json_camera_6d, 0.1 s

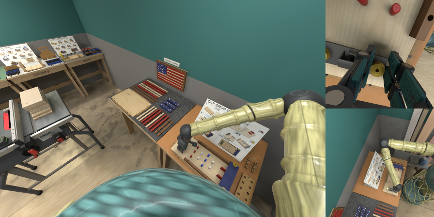R 144 296 814, 0 69 72, -69 52 -50, 26. Base. Camera 1689, 0 -69 -72
{"arm": {"position": [0.144, 0.296, 0.814], "rotation": [0.722, 0.498, -0.480, -0.692, 0.522, -0.499], "gripper": 0.026}, "base": [0.000, 0.000, 0.000]}

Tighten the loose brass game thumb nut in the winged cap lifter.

{"arm": {"position": [0.144, 0.297, 0.814], "rotation": [0.722, 0.498, -0.481, -0.692, 0.520, -0.500], "gripper": 0.000}, "base": [0.000, 0.000, 0.000]}
